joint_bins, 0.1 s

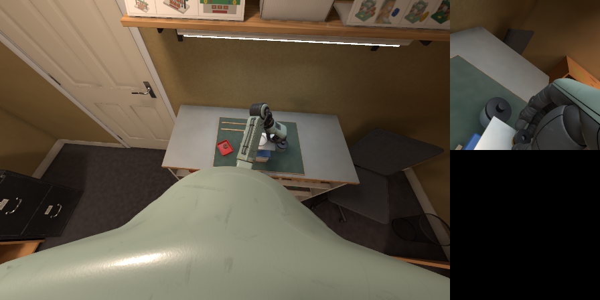R joints 15 21 93 -38 -104 68, 577 -256 178, 0 0 -100, -11 -99 0, 19, tips 20 37 149, 31 75 150, 8 75 150, -13 51 67. Torso joints 833. Camera 97 3 915, 47 2 -88, 4 -100 0

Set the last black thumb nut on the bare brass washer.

133 121 138 140 142 99 44 128 128 128 128 130 128 128 128 128 128 128 128 128
